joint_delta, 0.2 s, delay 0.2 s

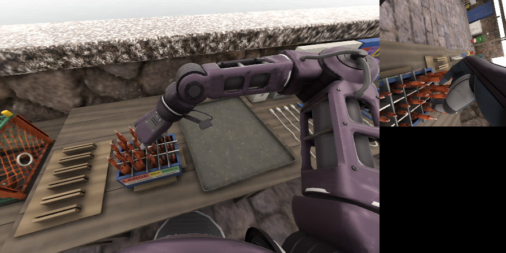R joints 106 27 -92 123 115 -44 -50, 329 98 214, 29 28 -92, -68 73 1, 20, tips 12 17 104, 13 62 105, 6 37 63, -8 33 56, -18 33 50. Torso joints 631. Base. Head -1 50. Camera 128 -3 516, 64 -2 -77, -3 -100 0

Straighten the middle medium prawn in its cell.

R484473497457526470480501t500500500i500500500m500500499r500500499l500500500 B500500500
